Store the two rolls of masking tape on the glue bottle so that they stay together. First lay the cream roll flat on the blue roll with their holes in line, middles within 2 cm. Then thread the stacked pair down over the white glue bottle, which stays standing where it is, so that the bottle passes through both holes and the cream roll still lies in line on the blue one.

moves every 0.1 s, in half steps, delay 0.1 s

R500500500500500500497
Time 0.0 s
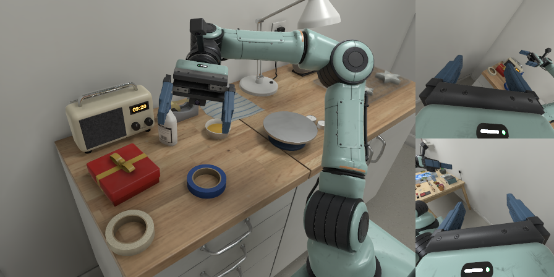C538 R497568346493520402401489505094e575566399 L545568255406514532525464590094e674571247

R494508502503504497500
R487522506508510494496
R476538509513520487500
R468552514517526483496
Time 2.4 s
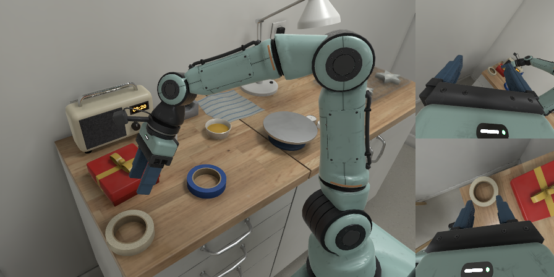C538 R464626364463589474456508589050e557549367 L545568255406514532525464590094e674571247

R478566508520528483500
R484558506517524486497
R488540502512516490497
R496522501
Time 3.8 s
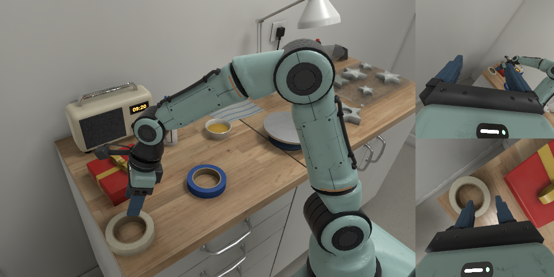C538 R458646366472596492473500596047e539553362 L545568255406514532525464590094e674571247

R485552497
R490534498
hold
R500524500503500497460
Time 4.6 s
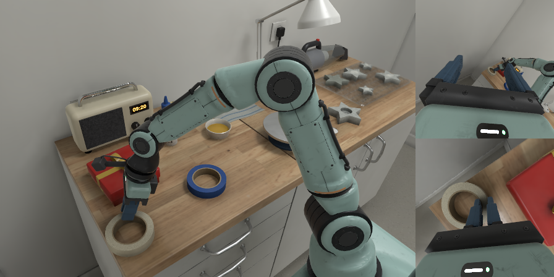C538 R454653366470595490473501596015e533556362 L546568255406514532525464590094e674571247

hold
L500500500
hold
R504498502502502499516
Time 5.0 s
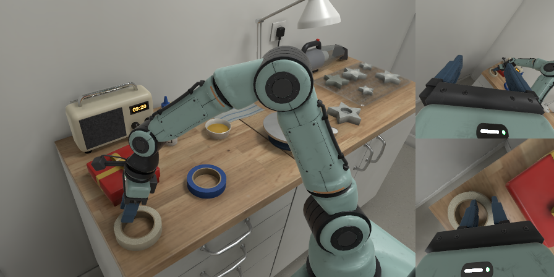C538 R454653366470595490473502596031e533556362 L545568255406514532525464590094e674571247

R514488507505502496500
R524482513506502495500
R531492518
R528512518
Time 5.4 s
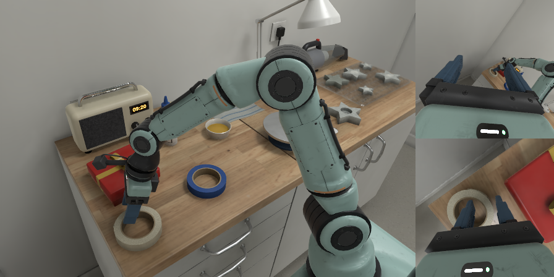C538 R456651367471595492474500596047e535555362 L545568255406515532525464590094e674571247

R516528513
R501532504
R496522501
hold
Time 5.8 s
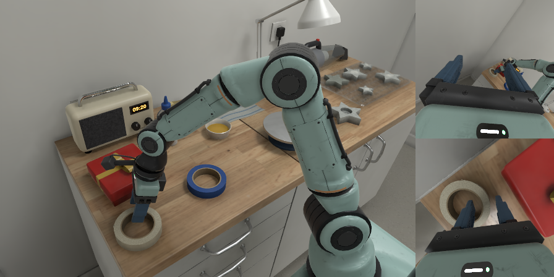C538 R459655369472596493474500597047e535555362 L545568255406514532525464590094e674571247

R500502500
hold
R500500500500500500460
R500500500500500500460
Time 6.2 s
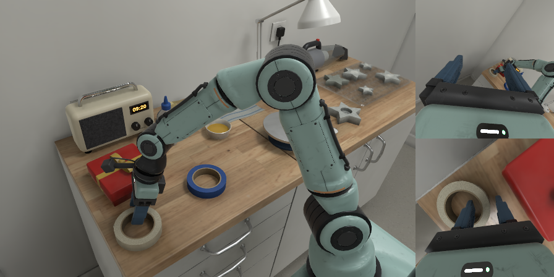C538 R459656369472596493474500597047e534555362 L545568255406514532525464590094e674571247

R500500500500500500460
R500500500500500500490
R501492502500500500490
R505466503500500500490
R517440511
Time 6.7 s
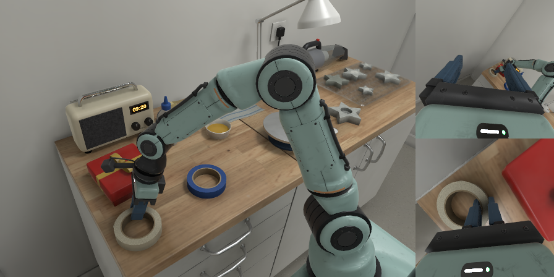C538 R459656369472596493474500597019e534555362 L545568255406514532525464590094e674571247

R547428528500502500500
R577434548500504500500
R600456563500508500500
R610476569
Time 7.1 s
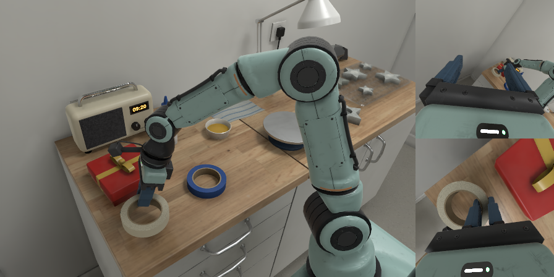C538 R466645373472596493475499597019e545551363 L545568255406514532525464590094e674571247

R613490572500506500500
R614496574499506498500
R613500572499508498500
R606504567
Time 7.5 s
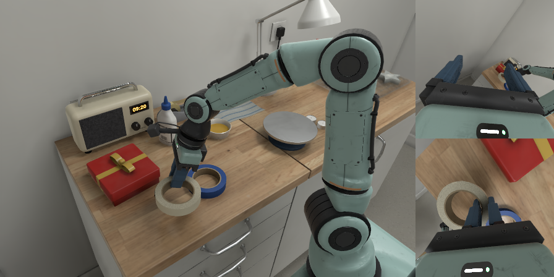C538 R485642385471595494479499598019e562548364 L545568255406514532525464590094e674571247

R592504556500506500500
R569504544
R539502525
R516502510
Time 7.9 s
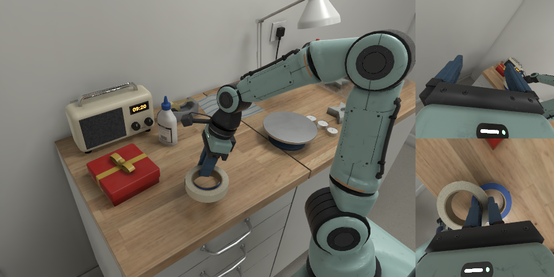C538 R502643396471595495482500598019e573547364 L546568255406514532525464590094e674571247

hold
hold
hold
R492504525e486504517
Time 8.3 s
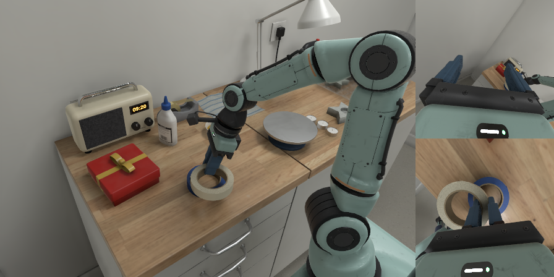C538 R504643397471596495482500598019e574547364 L545568255406514532525464590094e674571247

R486508551e466506528
R480518569e447510537
R480526569e440512532
R486532546500500500500
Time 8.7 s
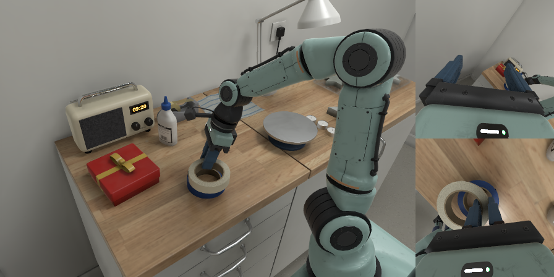C538 R502645405471596495482500598019e569548368 L545568255406514532525464590094e674571247

R494532524
R500522506
R501512502500500500529
hold
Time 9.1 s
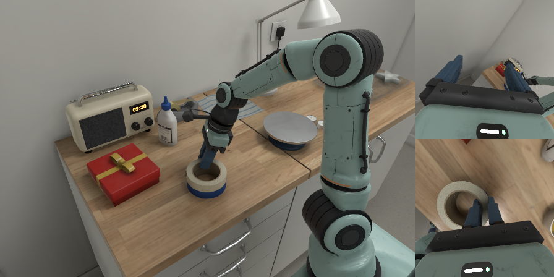C538 R501650410471596495482500598024e562550371 L545568255406514532525464590094e674571247

hold
hold
R500502500500500497500
R502508499503500487500
R502518499505500478500
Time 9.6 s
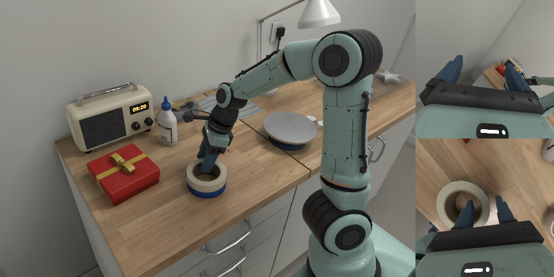C538 R501650410471596495482500598048e561550371 L545568255406514532525464590094e674571247

R502524499507500468500
R501524502507500465500
R503522500506500466500
R503518500505500472500
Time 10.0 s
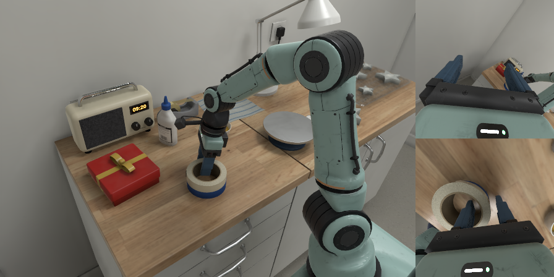C538 R501654410487599498482500598048e551551369 L545568255406514532525464590094e674571247

R503512500503500482500
hold
hold
hold
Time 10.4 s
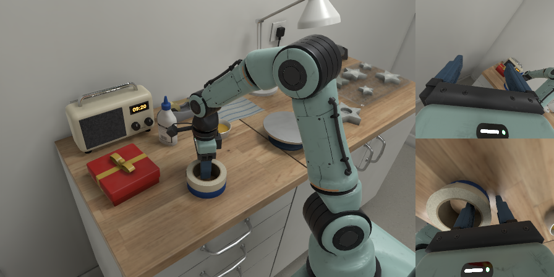C538 R501656410500600500482500598048e543553367 L545568255406514532525464590094e674571247

R500500500500500500460
R500500500500500500460
R500500500500500500463
hold
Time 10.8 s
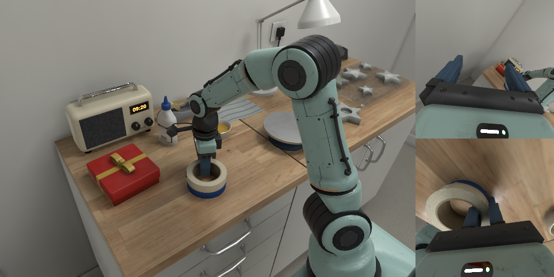C538 R501656410500600500482500598021e543553367 L545568255406514532525464590094e674571247

R500500500492500499500
R500500503475500495500
R500500506462500492500
R497498505454500492500
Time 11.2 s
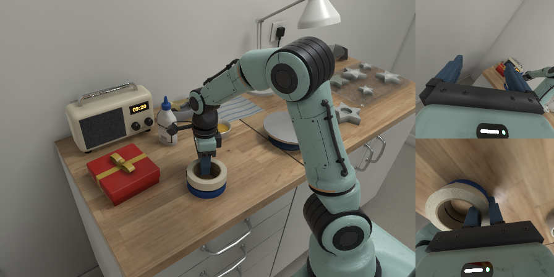C538 R502656410502600492483508598021e541554367 L546568255406514532525464590094e674571247

R495494504461498494500
R498484501476494496500
R500464500490488498500
R501440502497480500500
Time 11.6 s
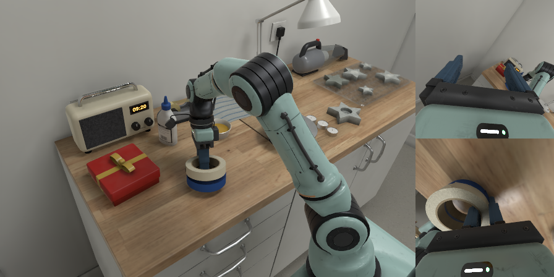C538 R501654411506596472481529594021e526562368 L545568255406515532525464590094e674571247

R501424507500470500500
R499420511500462500500
R499422514499456498500
R499426517499454498500
